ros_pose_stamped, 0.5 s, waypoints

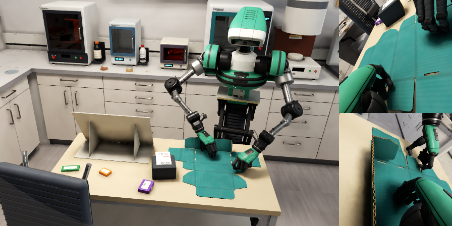R 460 -122 857, 1 0 -100, 38 93 0, 58, tips 15 12 124, 20 85 125, 4 86 125, -13 87 121, -28 89 109. L 562 76 847, 4 -5 -100, -61 79 -7, 29, tips 16 -16 107, 16 -77 107, 6 -44 74, -10 -40 66, -21 -39 60. Base. Camera 1912 16 1818, -87 -22 -45, -26 96 3
right_pose: {position: {x: 0.4601, y: -0.1224, z: 0.8570}, orientation: {x: 0.193, y: 0.981, z: 0.001, w: 0.003}}
right_gripper: {position: 0.0584}
right_thumb: {thumb_x: 0.0149, thumb_y: 0.0123, thumb_z: 0.1239}
right_index: {index_x: 0.0203, index_y: 0.0854, index_z: 0.1253}
right_middle: {middle_x: 0.0044, middle_y: 0.0860, middle_z: 0.1247}
right_ring: {ring_x: -0.0130, ring_y: 0.0870, ring_z: 0.1214}
right_little: {little_x: -0.0278, little_y: 0.0891, little_z: 0.1093}
left_pose: {position: {x: 0.5618, y: 0.0761, z: 0.8470}, orientation: {x: -0.323, y: 0.946, z: -0.031, w: 0.013}}
left_gripper: {position: 0.0289}
left_thumb: {thumb_x: 0.0156, thumb_y: -0.0164, thumb_z: 0.1072}
left_index: {index_x: 0.0163, index_y: -0.0771, index_z: 0.1074}
left_middle: {middle_x: 0.0065, middle_y: -0.0435, middle_z: 0.0743}
left_ring: {ring_x: -0.0095, ring_y: -0.0405, ring_z: 0.0660}
left_little: {little_x: -0.0212, little_y: -0.0387, little_z: 0.0597}
base: {forward: 0.0000, left: 0.0000, turn_left: 0.000}

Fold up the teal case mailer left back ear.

right_pose: {position: {x: 0.4568, y: -0.1280, z: 0.8376}, orientation: {x: 0.192, y: 0.981, z: -0.014, w: -0.003}}
right_gripper: {position: 0.0636}
right_thumb: {thumb_x: 0.0150, thumb_y: 0.0077, thumb_z: 0.1247}
right_index: {index_x: 0.0205, index_y: 0.0866, index_z: 0.1258}
right_middle: {middle_x: 0.0044, middle_y: 0.0860, middle_z: 0.1252}
right_ring: {ring_x: -0.0130, ring_y: 0.0872, ring_z: 0.1214}
right_little: {little_x: -0.0277, little_y: 0.0891, little_z: 0.1093}
left_pose: {position: {x: 0.5679, y: 0.0489, z: 0.8839}, orientation: {x: -0.325, y: 0.945, z: -0.036, w: 0.013}}
left_gripper: {position: 0.0267}
left_thumb: {thumb_x: 0.0174, thumb_y: -0.0189, thumb_z: 0.1059}
left_index: {index_x: 0.0162, index_y: -0.0766, index_z: 0.1077}
left_middle: {middle_x: 0.0060, middle_y: -0.0435, middle_z: 0.0749}
left_ring: {ring_x: -0.0096, ring_y: -0.0405, ring_z: 0.0656}
left_little: {little_x: -0.0210, little_y: -0.0386, little_z: 0.0597}
base: {forward: 0.0003, left: 0.0002, turn_left: -0.001}
